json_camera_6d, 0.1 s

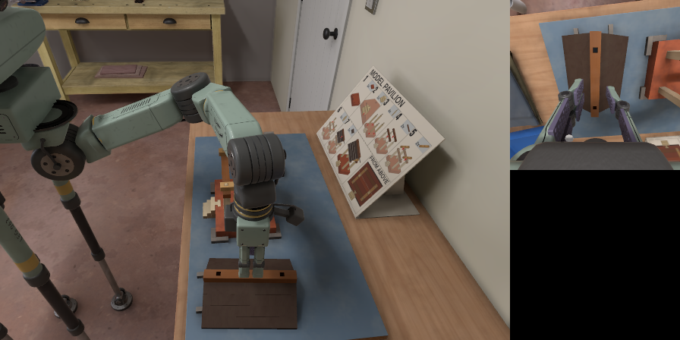R -8 171 616, -3 76 65, -1 -65 76, 38. Base. Camera 670, 3 -76 -65
{"arm": {"position": [-0.008, 0.171, 0.616], "rotation": [-0.999, -0.016, -0.031, -0.013, -0.649, 0.760], "gripper": 0.038}, "base": [0.000, 0.000, 0.000]}

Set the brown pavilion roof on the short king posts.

{"arm": {"position": [-0.008, 0.174, 0.619], "rotation": [-0.999, -0.015, -0.032, -0.014, -0.646, 0.763], "gripper": 0.038}, "base": [0.000, 0.000, 0.000]}
